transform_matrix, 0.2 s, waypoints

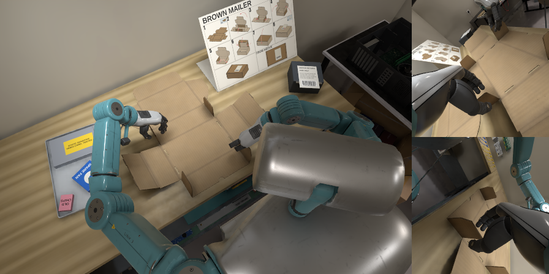R 404 -122 70, 37 0 -93, 0 100 0, 35, tips 15 21 125, 21 70 126, 4 71 125. L 604 118 69, 0 0 -100, 1 100 0, 34, tips 15 -22 124, 21 -72 125, 4 -71 125. Base. Camera 81 218 913, 42 -25 -87, -53 -85 -1
right matrix: -0.929 0.002 0.371 0.404 0.001 1.000 -0.004 -0.122 -0.371 -0.003 -0.929 0.070; gripper: 0.035; thumb: 0.015 0.021 0.125; index: 0.021 0.070 0.126; middle: 0.004 0.071 0.125
left matrix: -1.000 0.008 -0.004 0.604 0.008 1.000 0.003 0.118 0.004 0.003 -1.000 0.069; gripper: 0.034; thumb: 0.015 -0.022 0.124; index: 0.021 -0.072 0.125; middle: 0.004 -0.071 0.125
base: 0.000 0.000 0.000

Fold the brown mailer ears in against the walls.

right matrix: -0.930 0.007 0.368 0.404 0.005 1.000 -0.005 -0.122 -0.368 -0.003 -0.930 0.069; gripper: 0.025; thumb: 0.015 0.026 0.124; index: 0.021 0.065 0.126; middle: 0.004 0.067 0.125
left gripper: 0.025; thumb: 0.015 -0.026 0.124; index: 0.021 -0.066 0.125; middle: 0.004 -0.067 0.125
base: -0.001 0.000 0.000
